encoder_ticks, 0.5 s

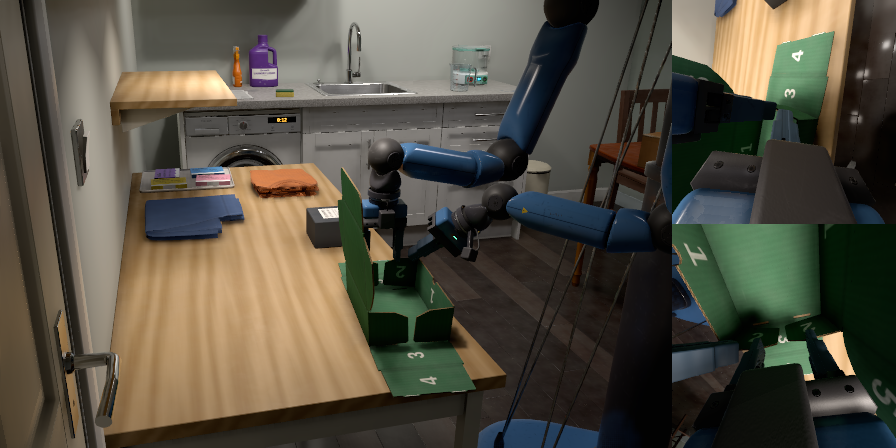R joints -13 15 88 0 -103 -74, 520 -113 86, 1 0 -100, 100 -4 1, 60. L joints -45 -7 101 -11 -45 -53, 446 -101 90, 64 -43 -64, -71 1 -71, 0. Torso joints 746. Base. Camera 880 1118 626, -19 -92 -34, -98 20 1
1898,2224,3051,2046,874,1202,60,1542,1973,3197,1920,1534,1450,0,746,0,0,2048

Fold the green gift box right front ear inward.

1890,2223,3039,2048,883,1213,60,1633,1916,3350,1932,1338,1580,0,745,0,0,2048
